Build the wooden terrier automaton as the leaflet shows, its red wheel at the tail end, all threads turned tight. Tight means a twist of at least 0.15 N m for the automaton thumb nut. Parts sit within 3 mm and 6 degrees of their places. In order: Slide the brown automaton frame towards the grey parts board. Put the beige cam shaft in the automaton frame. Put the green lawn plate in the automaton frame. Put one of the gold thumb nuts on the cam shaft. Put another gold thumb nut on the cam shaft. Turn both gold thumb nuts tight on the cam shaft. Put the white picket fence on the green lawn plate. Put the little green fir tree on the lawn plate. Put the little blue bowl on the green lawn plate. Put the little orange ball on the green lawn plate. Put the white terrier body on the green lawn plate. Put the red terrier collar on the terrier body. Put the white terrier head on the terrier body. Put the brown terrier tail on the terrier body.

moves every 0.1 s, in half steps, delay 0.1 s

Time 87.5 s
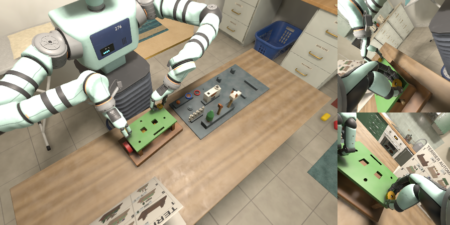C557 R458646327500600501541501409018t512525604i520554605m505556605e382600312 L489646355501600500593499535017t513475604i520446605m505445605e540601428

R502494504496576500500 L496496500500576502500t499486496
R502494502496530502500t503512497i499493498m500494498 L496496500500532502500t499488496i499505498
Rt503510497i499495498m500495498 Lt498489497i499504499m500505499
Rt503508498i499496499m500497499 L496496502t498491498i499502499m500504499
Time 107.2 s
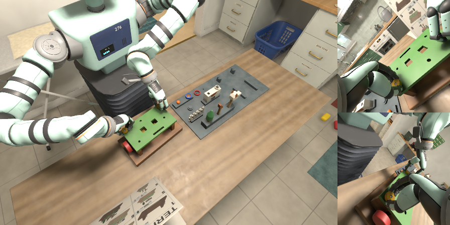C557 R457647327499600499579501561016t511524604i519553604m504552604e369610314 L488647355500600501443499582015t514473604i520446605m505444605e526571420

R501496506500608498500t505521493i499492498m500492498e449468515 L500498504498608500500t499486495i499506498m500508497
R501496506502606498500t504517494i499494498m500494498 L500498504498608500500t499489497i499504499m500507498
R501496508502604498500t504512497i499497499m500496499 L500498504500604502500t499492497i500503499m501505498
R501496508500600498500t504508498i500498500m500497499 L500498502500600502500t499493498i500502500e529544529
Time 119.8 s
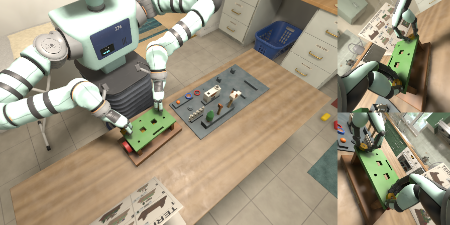C557 R457647327500600500588500452016t512524604i520551605m505554605e366603315 L488647355500600500488500599015t516473604i520446605m505445605e537580428

Rt500499500i500501500m501501500 Lt500501500i500499500m500499500
Rt500499500i500502500m500501500 Lt500501500i500499500m500498500
Rt500499500i500502500m500502500 Lt499501500i500498500m500498500
Rt500498500i500503500m500503500 Lt499502500i500497500m500498500
Rt501495500i500506501m500506500 L500498504t498506500i500496500m500496500
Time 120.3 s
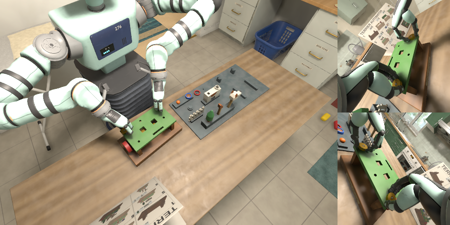C557 R457647328500600500587500451020t512522605i520553605m506556605e366604315 L488647355500600500489500599020t516475604i521443605m505442605e537580428

R500496502t501496500i500506501m500504500 Lt497506500i499497500
Rt501498500i500505500m500502500 Lm501499500
hold
hold
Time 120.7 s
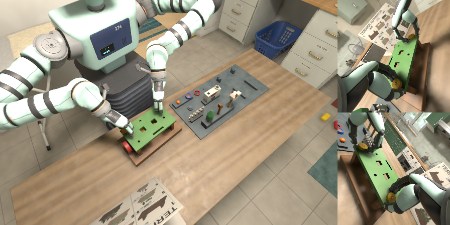C557 R457647327500600500587500451029t513518605i520559605m506561605e366603315 L488647355500600500489500599029t514481604i520440605m505439605e537580429

R498498504500460500500i500501500e485508508 L500496502500466500500t499500501
R498498504500420500500 L498498502500430500500
R496496498500408500500 L496498502500420500500
R496496498500406500500 L498496500500418500500
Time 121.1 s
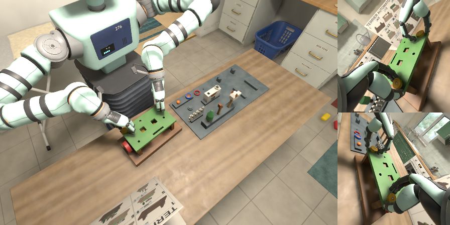C557 R457647328499600500599501488030t513518605i520560605m506561605e362604317 L488647356500600500456500590029t513481605i520440605m506440605e529575421

R500496500500406498500 L500496502500418498500
R502496502500414498500 L500496504500418498500
R502496504502446498500 L500496502500418498500
L500496502500424498500
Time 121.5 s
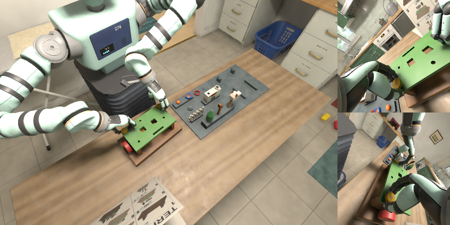C557 R457647327500600500586500552030t513518605i520560605m506561605e366609315 L488647355499600500412500547029t513481605i520440605m506440605e512566411

L498494504500452498500
hold
hold
hold
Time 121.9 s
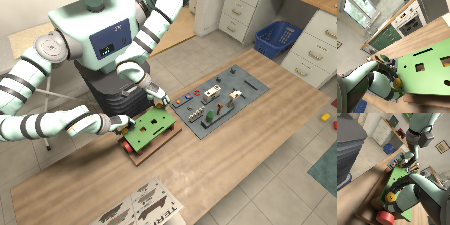C557 R457647327501600500584499554030t513518605i520560605m506561605e366609315 L488646355500600500402500520029t513481605i520440605m506440605e506564408

hold
L498498502
L498498502
L498498502
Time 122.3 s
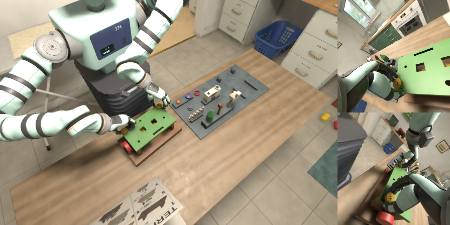C557 R457647327500600500584499554030t513518605i520560605m506561605e366609315 L488647355500600500402500520029t513481605i520440605m506440605e506564408

L500498502
hold
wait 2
R498496502498498500500t500504500i500497500m500496500 L498498502500498500500t500495500i500503500m500504500
R498496502498496500500t500505500i500496500m500495500 Lt500494500i500504500m500505500
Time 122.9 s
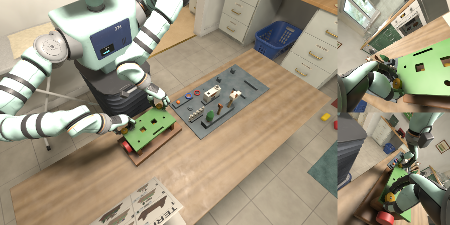C557 R457647327500600500584499554030t513518605i520560605m506560605e366609315 L488647355500600500402500520029t513481605i520440605m506440605e506564408

Rt500505500i500496500m500495500 Lt500494500i500504500m500505500
Rt499500500i500496500m500494500 L498498504t500498500i500500501m500501500
R500496504500502500500i500496500 Lt501491497i499504499m499505498
Rt500509498m499497499 Lt502477490i498512496m499512494
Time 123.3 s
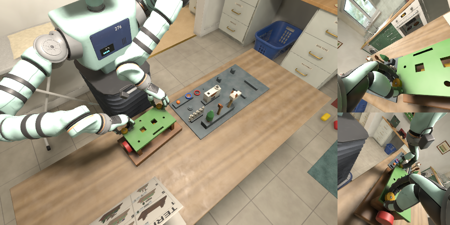C557 R457647327500600500583500556022t513520605i520555605m506554606e366609315 L488647355500600500402500519021t513476605i520442606m506442606e506564408

Rt502526491i498491497m499491495 Lt504466482i498519493m499519491
R498498502500504500500t503528489i498491496m499490494 L498496502500506500500t504467482i498519493
R500496504500522500500t502521493i499494497m500492496 L500496504498526500500t504474487i498515495m499515494
R502496504500538500500t502522492i499492497m500490496 L500496504498546502500t504473487m499516494
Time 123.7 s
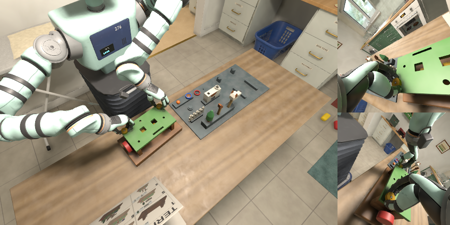C557 R456647327500600500585500552017t514524604i519553604m505553605e365608316 L488647355501600500403501524015t513471603i521445605m505443605e508564409

R502496504500544500500t501525491i499490497m500488495 L500496502500556500500t503472485i496516494m500517493
R502496504500546500500t501525490i499491497 L500496502500558500500t500478490i497513496m501513495
R500496502500546500500t503528489i498491497m499487494 L498496500500558500500t498478490
R500496502500546500500t504529487m498486493 L498496502500558500500t496480491i499511496m500511495
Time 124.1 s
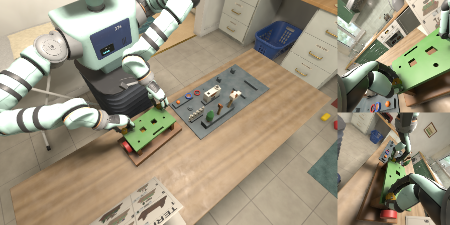C557 R457647327500600500598500520016t512524604i520551604m506554605e361604317 L488647355500600500421500562014t518471603i519444605m504444605e520569415

R500496502500546500500t505528489i498490497m498484494 L498496504500558502500t495480491
R500494502500544498500t504521493i499494498m499488495 L498496504500554502500t494478490i499512496m501511495
R500496502500526498500t504522492i499492498m500487495 L498496504498532500500t494475488i498514496m501513495
R500496502500508500500t503517494i499495498m500489495 L500496504498510500500t493475487i498513495m501514493
